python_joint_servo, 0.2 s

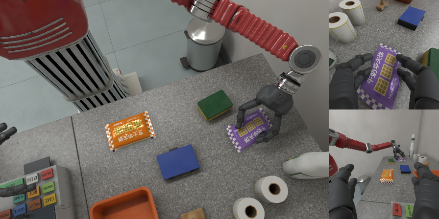R joints 38 22 -15 94 113 -85 38, 490 -58 204, -18 98 -7, 98 17 -9, 126, tips 18 -74 147, 18 74 147, -18 74 147, -18 -74 147. L joints 40 53 -10 54 -85 88 -170, 573 524 27, 39 -63 -67, -85 -53 0, 49, tips 18 33 147, 18 -32 147, -18 -34 147, -18 34 147. Torso joints 430. Camera 685 270 684, -37 5 -93, 31 95 -8
right.servo_j([0.666, 0.376, -0.258, 1.642, 1.980, -1.492, 0.657])
right.gripper.move(0.126)
right.move_thumb(0.018, -0.074, 0.147)
right.move_index(0.018, 0.074, 0.147)
right.move_middle(-0.018, 0.074, 0.147)
right.move_ring(-0.018, -0.074, 0.147)
left.servo_j([0.703, 0.932, -0.174, 0.937, -1.484, 1.530, -2.965])
left.gripper.move(0.049)
left.move_thumb(0.018, 0.033, 0.147)
left.move_index(0.018, -0.032, 0.147)
left.move_middle(-0.018, -0.034, 0.147)
left.move_ring(-0.018, 0.034, 0.147)
torso.move(0.430)

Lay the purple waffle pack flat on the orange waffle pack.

left.servo_j([0.704, 0.936, -0.173, 0.950, -1.481, 1.533, -2.952])
left.gripper.move(0.050)
left.move_index(0.018, -0.033, 0.147)
left.move_middle(-0.018, -0.035, 0.147)
